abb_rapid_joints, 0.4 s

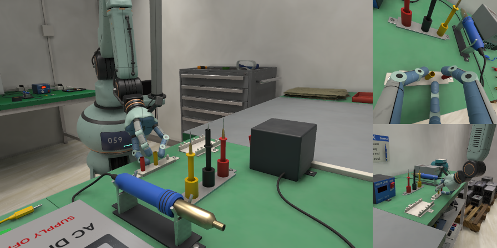R joints -4 27 138 -1 -48 89, 485 43 37, 80 7 -60, 9 -100 0, 31, tips 0 -23 147, 21 12 147, -20 12 147. Torso joints 211. Base. Camera 1110 -83 288, -91 33 -26, 35 94 -3
MoveAbsJ [-4.3,27.1,138.1,-0.5,-48.5,89.3], vmax, fine, tool0;
g_MoveTo 30.8;
Set_thumb [0.0,-23.3,146.7];
Set_index [20.5,11.6,147.2];
Set_middle [-20.2,11.7,147.0];
Set_torso [211.2];
Set_base [0.0,0.0,0.0];

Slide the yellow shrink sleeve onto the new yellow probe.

MoveAbsJ [-4.2,27.4,138.0,-0.7,-48.7,89.3], vmax, fine, tool0;
g_MoveTo 31.1;
Set_index [20.9,12.0,147.3];
Set_middle [-20.2,11.8,146.9];
